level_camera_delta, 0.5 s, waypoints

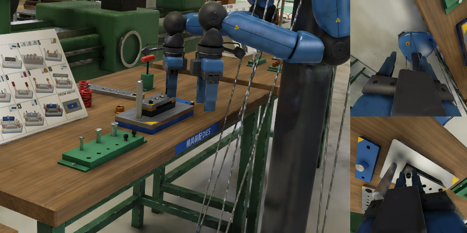R 15 444 1657, 1 100 0, 18 0 -98, 20. L 105 375 1317, 0 100 0, -23 0 97, 65. Base. Camera 529, 2 30 95, 100 -7 0

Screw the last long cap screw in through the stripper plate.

R500500500500499500482 L500500500 B500500500
